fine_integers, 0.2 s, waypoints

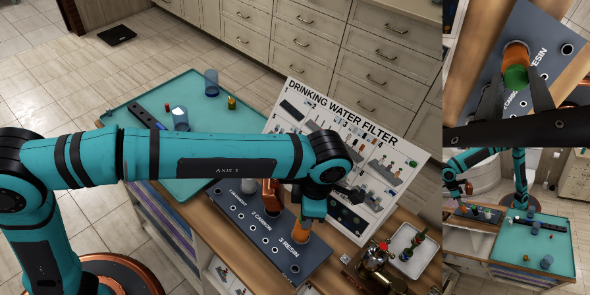R 489 -502 138, 0 0 -100, -91 -42 0, 29. Camera 48 -571 844, 55 38 -74, 54 -84 -3
48942,-50194,13818,-26497,16878,-9,2857

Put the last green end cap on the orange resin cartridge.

48998,-50202,13160,-26496,16876,-10,0
